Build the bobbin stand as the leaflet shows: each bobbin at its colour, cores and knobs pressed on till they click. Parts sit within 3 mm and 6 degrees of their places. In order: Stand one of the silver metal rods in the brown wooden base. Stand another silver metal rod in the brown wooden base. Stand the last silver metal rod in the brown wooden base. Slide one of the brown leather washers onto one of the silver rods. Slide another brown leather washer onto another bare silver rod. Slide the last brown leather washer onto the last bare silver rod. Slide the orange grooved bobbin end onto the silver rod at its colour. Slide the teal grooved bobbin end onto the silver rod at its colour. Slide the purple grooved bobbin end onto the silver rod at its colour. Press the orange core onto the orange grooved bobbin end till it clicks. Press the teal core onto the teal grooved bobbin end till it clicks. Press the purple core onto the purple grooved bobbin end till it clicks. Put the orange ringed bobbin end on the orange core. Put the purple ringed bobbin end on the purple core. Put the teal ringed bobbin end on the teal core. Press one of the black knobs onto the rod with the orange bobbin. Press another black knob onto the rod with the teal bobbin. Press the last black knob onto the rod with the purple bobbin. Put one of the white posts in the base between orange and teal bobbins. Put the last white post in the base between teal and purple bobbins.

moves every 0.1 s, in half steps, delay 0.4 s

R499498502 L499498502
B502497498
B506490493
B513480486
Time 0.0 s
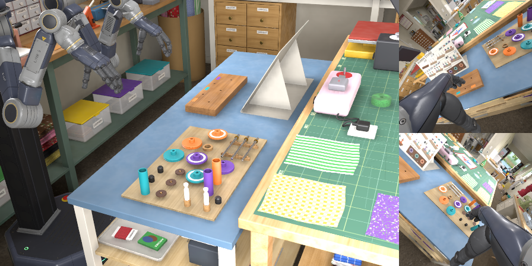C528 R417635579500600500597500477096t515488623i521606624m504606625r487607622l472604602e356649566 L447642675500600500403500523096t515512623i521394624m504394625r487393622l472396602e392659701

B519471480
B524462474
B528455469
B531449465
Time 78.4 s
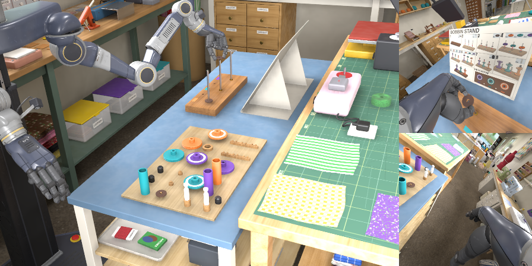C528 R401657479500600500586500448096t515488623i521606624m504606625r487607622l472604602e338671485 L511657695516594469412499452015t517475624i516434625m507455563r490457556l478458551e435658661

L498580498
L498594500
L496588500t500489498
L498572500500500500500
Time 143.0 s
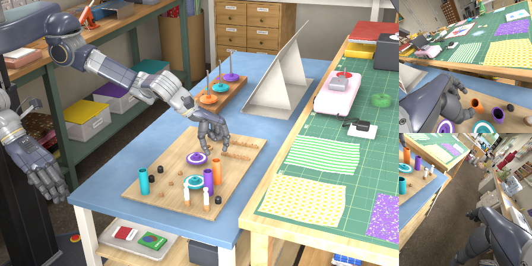C528 R401657479500600501586500448096t515488623i521606624m504606625r487607622l472604602e338671485 L503672535509597476406500465022t515479625i515427626m507457574r490459566l479460559e446650608

hold
hold
hold
L500500504
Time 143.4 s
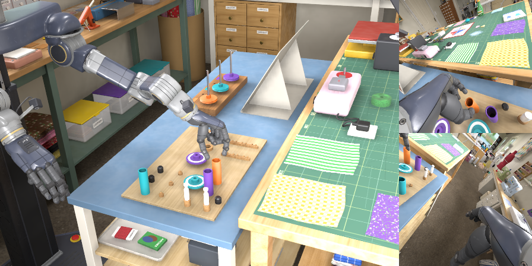C528 R401657479500600500586500448096t515488623i521606624m504606625r487607622l472604602e338671485 L503672535509597476406500465022t515479625i515427626m507457574r490459566l479460559e445650607

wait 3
L500516502
L500532502
L498536502
L498528502
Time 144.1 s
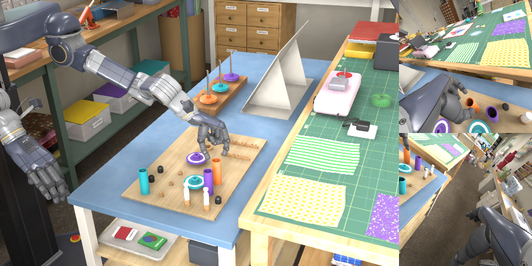C528 R401657479500600500586500448096t515488623i521606624m504606625r487607622l472604602e338671485 L504672535509597476406500465022t515479625i515427626m507457574r490459566l479460559e445650607

L500514502
hold
hold
Lt500494500i500506500
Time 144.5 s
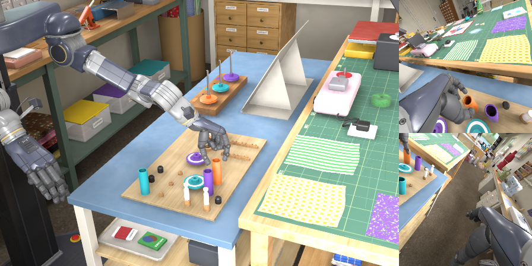C528 R401657479500600500586500448096t515488623i521606624m504606625r487607622l472604602e338671485 L504679535509597476406500465022t515479625i515427626m507457574r490459566l479460559e444653608

Lt500493500
Lt500493500i500507500
Lt500494500i500507500
Lt500495500i500507500
Lt500494498i500507498r500500499
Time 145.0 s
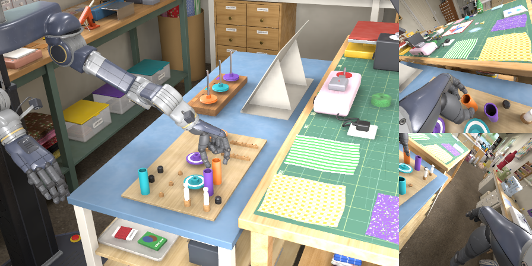C528 R401657479500600500586500448096t515488623i521606624m504606625r487607622l472604602e338671485 L504680535509597476406500465016t515475625i516431626m507457574r490459566l479460559e444654608

L498500502t501485495i502515494m500500497r500500497l500500498
Lt502476491i504523490
Lt502475491i504523491m500500497r500500497l501500497
Li504523491m500500497r500500497
